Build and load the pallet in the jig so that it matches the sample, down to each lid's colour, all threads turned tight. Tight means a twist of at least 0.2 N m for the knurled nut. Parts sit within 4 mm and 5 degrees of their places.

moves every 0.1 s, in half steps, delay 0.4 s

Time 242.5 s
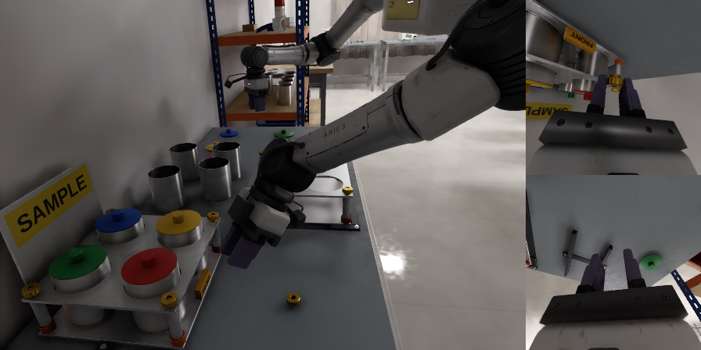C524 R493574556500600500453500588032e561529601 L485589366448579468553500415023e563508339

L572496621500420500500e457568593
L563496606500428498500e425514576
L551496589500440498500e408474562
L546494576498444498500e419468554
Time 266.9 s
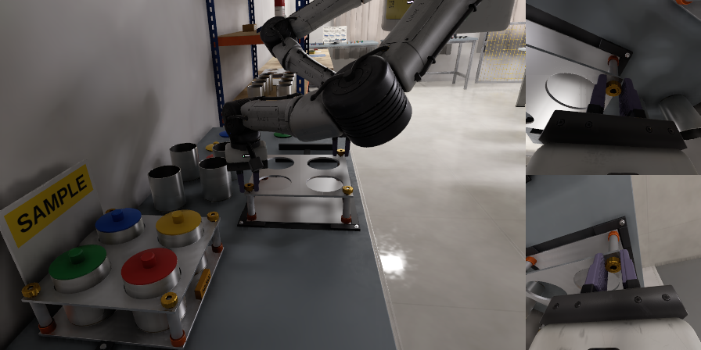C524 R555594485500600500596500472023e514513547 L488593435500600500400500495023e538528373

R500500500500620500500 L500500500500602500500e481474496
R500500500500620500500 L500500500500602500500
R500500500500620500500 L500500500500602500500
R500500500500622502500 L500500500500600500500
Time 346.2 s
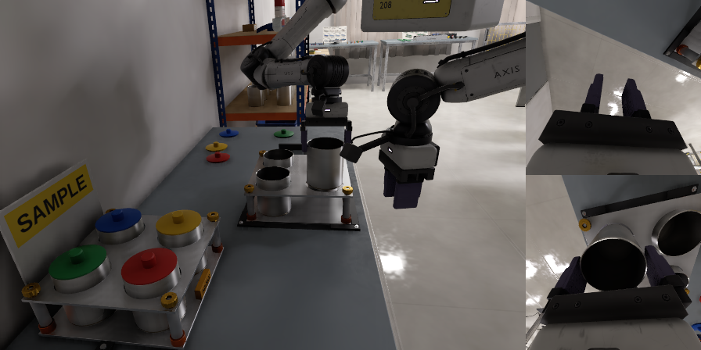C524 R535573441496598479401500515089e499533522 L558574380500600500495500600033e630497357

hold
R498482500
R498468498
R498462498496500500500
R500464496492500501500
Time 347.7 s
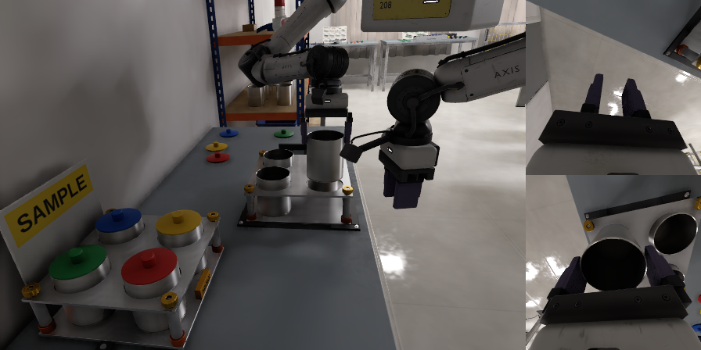C524 R535568440496597476401500515089e497531522 L558574380500600500495500600033e630497357

R500514502504500500500
R500518502504500500500
R500516502504500500500
R500514500
R502512500
R500510500
R500510500
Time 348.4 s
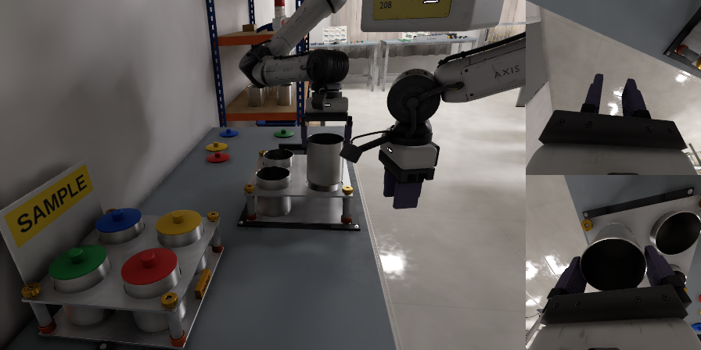C524 R535571440496597478401500515089e497532522 L558574380500600500495500600033e630497357

hold
hold
hold
hold
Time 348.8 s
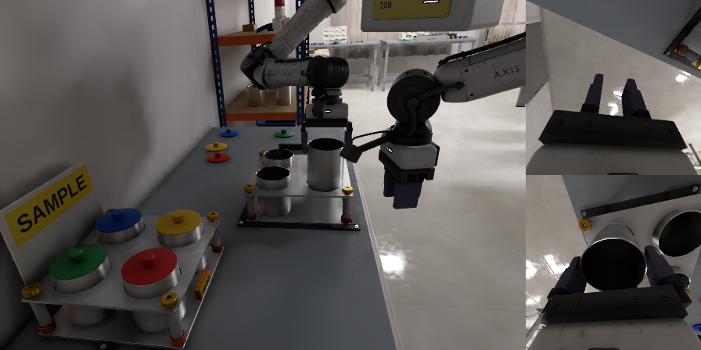C524 R536574440497598479401500515089e498533522 L558574380500600500495500600033e630497357

hold
R500506500
R500518500
R500536500
R500548500
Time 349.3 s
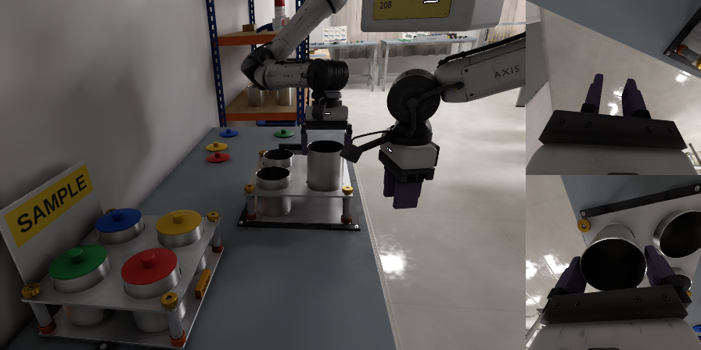C524 R536575440496598479401500515089e499534522 L558574380500600500495500600033e630497357

R500554502
R498552502
R500540500
R500526500e504502498
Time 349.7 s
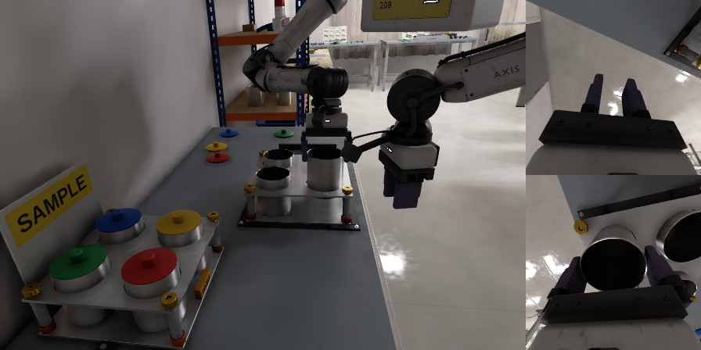C524 R536581440496598479401500515089e500535523 L558574380500600500495500600033e630497357

R500514500
R498512500500500500510
hold
R500500500
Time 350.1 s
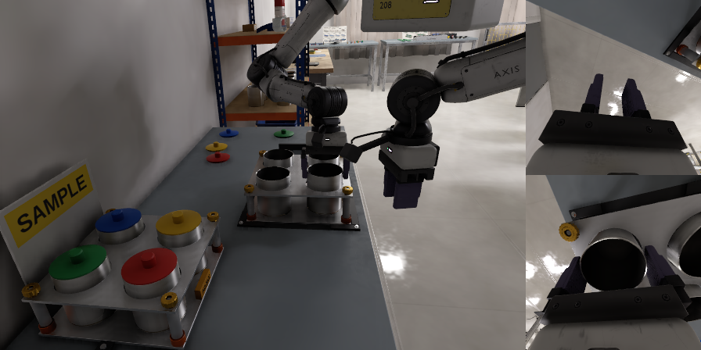C524 R536591440496598479401500515089e503539524 L558574380500600500495500600033e630497357

hold
hold
hold
R500488500
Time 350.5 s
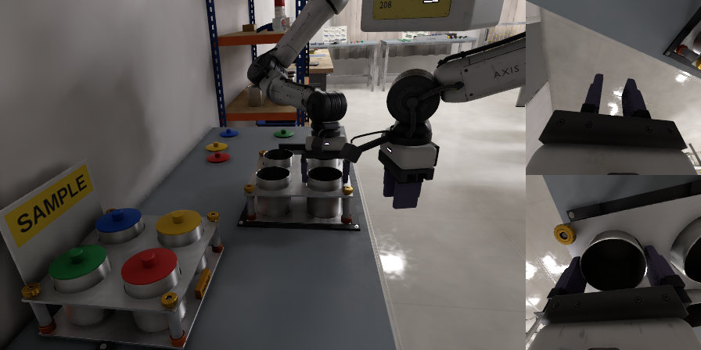C524 R535593440497598479401500515093e503539524 L558574380500600500495500600033e630497357

R500470500502500500460
R498440502502500500460
R495418507500500500460
R480408522500502500500
R462416544502504500460
R439448574506506499460
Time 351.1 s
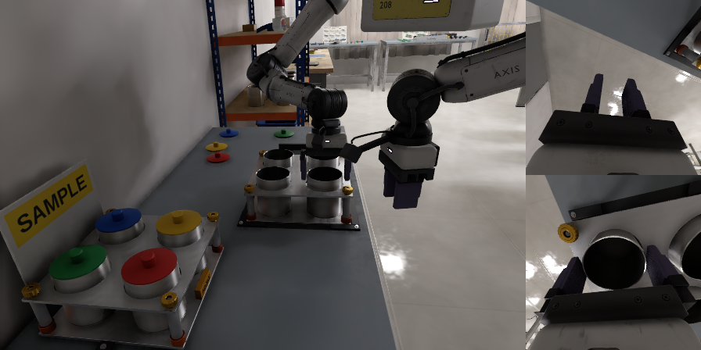C524 R536590440497598479401500515094e503538524 L558574380500600500495500600033e630497357

R423486596508506499500e460462603
R416518607508508497500e470462620
R414530607506508497500
R414536607506508499500
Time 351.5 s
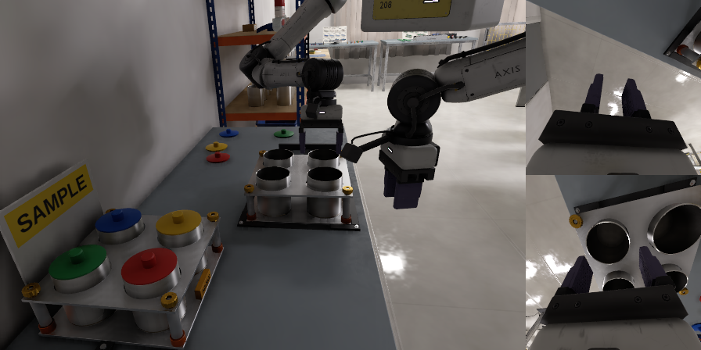C524 R532573445496598480401500516070e496532527 L558574380500600500495500600033e630497357

R414536609506508499500
R414536609508508499500
R412534607508508497500
R412534607506508497500
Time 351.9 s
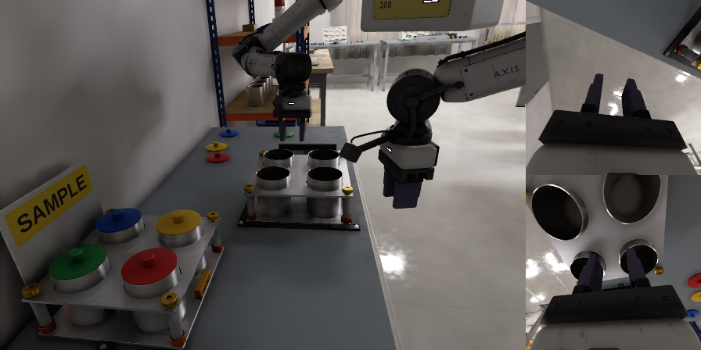C524 R515574466497599484402500521039e490524550 L557574380500600500495500600033e630497357

R414534609506508499500
R416536609506508499500e510454563
R414534607506508497500
R412534607506508497500
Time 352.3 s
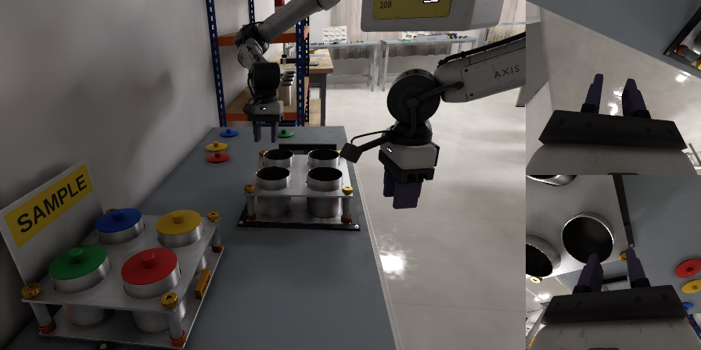C524 R497581488497599489404500527039e491516572 L558574380500600500495500600033e630497357

R414534607506508497500
R416534607506508499500
R416532603506508499500
R427532592506506499500
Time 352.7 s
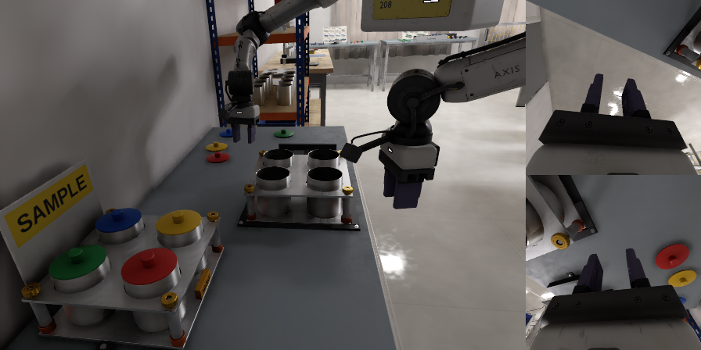C524 R480588511498600493405500532039e493507586 L558574380500600500495500600033e630497357

R441532574504506500500
R464530546
R484528520502502500500
R496518504
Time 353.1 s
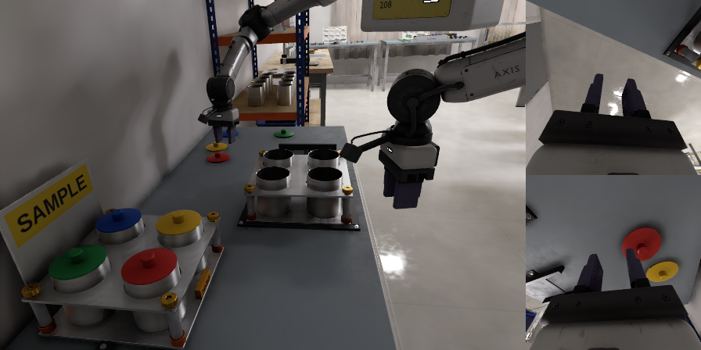C524 R460596535499600498408500538039e495503592 L558574380500600500495500600033e630497357

hold
hold
hold
hold
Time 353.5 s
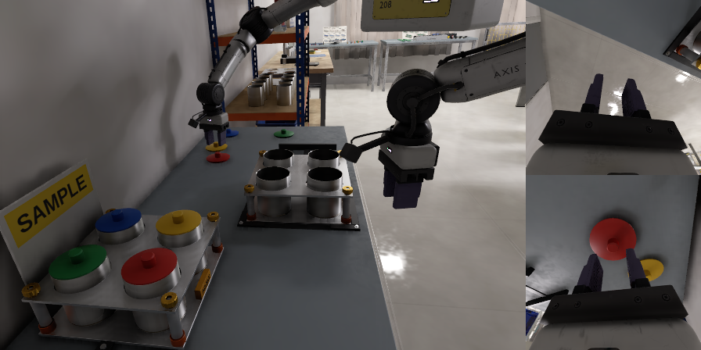C524 R453602544500600500408500540039e496504591 L558574380500600500495500600033e630497357

R500510498
R500520498
R502536498
R502546498
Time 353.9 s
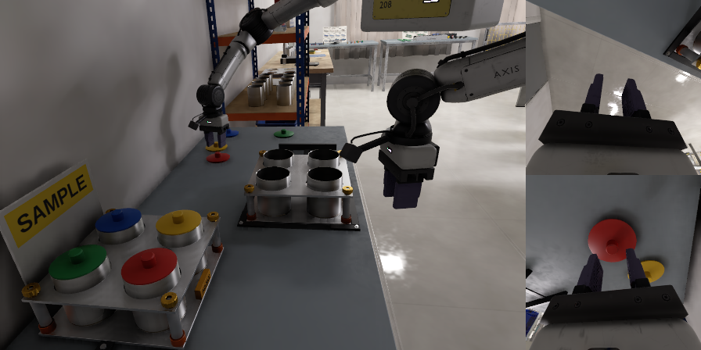C524 R453603544500600500408500540039e496505591 L558574380500600500495500600033e630497357

R502542498e496522478
R500528500
R498512502
hold
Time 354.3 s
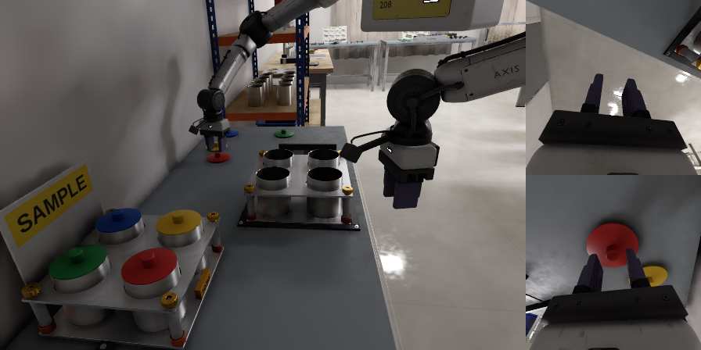C524 R453609543500600500408500540039e496509588 L558574380500600500495500600033e630497357

hold
hold
R500500500500500500474
hold
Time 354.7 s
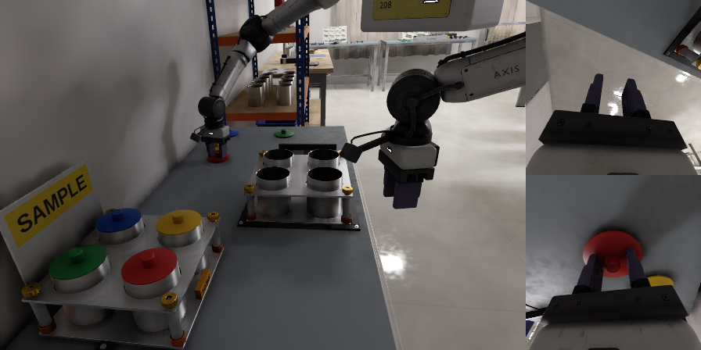C524 R453613543500600500408500540039e495511586 L558574380500600500495500600033e630497357

hold
hold
hold
hold
R500498498
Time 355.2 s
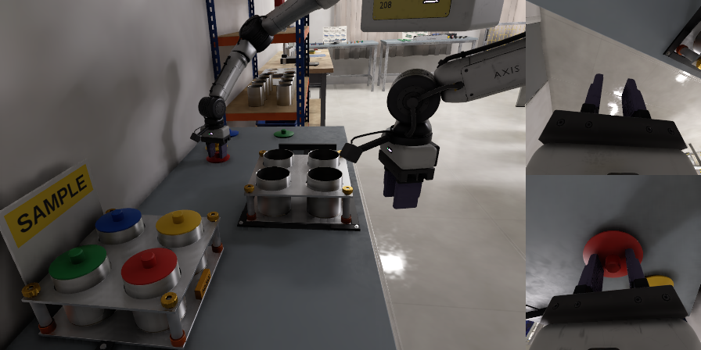C524 R453613543500600500408500540028e495511586 L558574380500600500495500600033e630497357

R500488498
R500472500500500500490
R500444500
R504418496
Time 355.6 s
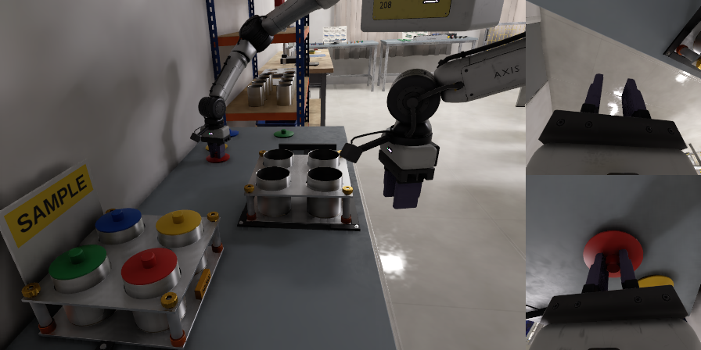C524 R453613543500600500408500540021e495511586 L558574380500600500495500600033e630497357

R516396478
R530390461
R552404435
R568428415
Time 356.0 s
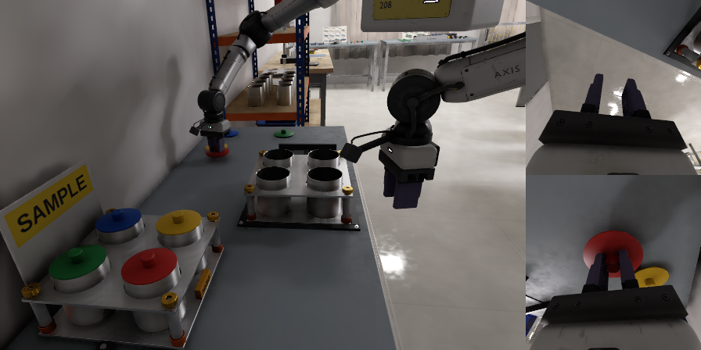C524 R454605543500600500408500540021e495507589 L558574380500600500495500600033e630497357

R578460398
R584482391e479530456
R587496387
R585498389
